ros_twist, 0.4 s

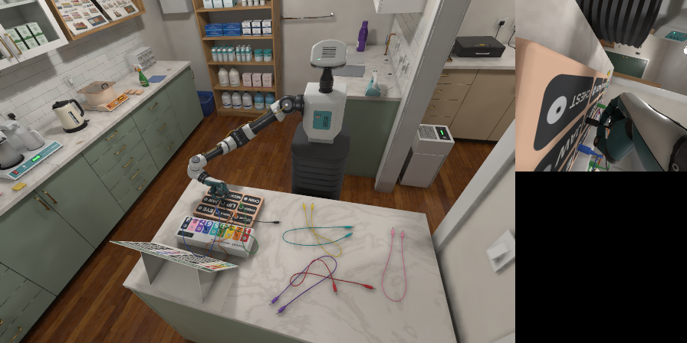R 483 -445 940, 75 46 -47, -52 85 0, 0, tips 17 38 105, 19 56 107, 7 43 67, -10 41 61, -22 40 54. Base. Camera 1199 54 1898, -68 -27 -68, -28 95 -9

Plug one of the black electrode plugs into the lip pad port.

twist: {linear: {x: -0.001, y: 0.000, z: 0.005}, angular: {x: 0.00, y: 0.00, z: 0.00}}
gripper: {position: 0.007}
thumb: {thumb_x: -0.001, thumb_y: -0.006, thumb_z: 0.002}
index: {index_x: -0.001, index_y: 0.007, index_z: 0.001}
middle: {middle_x: 0.000, middle_y: 0.000, middle_z: 0.006}
ring: {ring_x: 0.000, ring_y: 0.002, ring_z: 0.005}
little: {little_x: 0.002, little_y: -0.001, little_z: 0.006}
cmd_vel: {linear: {x: 0.000, y: 0.000}, angular: {z: 0.000}}
